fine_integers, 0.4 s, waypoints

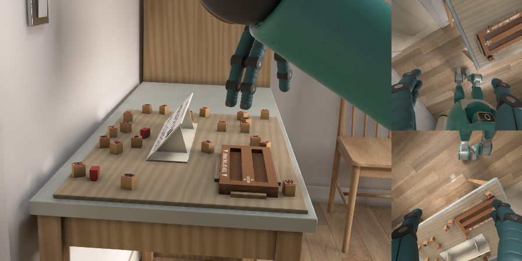R 401 -179 227, 0 0 -100, 0 100 0, 126, tips 0 -75 146, 12 74 147, -12 74 147. L 414 145 238, 0 0 -100, 0 -100 0, 126, tips 0 75 145, 12 -74 147, -12 -74 147. Base. Camera 90 807 382, 53 -80 -28, -83 -56 3
40132,-17879,22662,-17,-31411,1,12610,0,-7487,14559,1152,7361,14675,-1152,7361,14675,41440,14480,23778,31406,1,12,12610,0,7514,14544,1152,-7403,14656,-1151,-7403,14656,0,0,0

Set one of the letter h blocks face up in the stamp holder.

40156,-17860,22647,-19,-31409,-1,12610,0,-7487,14560,1151,7361,14675,-1151,7360,14675,41470,14502,23763,31411,-1,3,12610,0,7514,14544,1152,-7403,14656,-1151,-7403,14656,3068,-6822,952
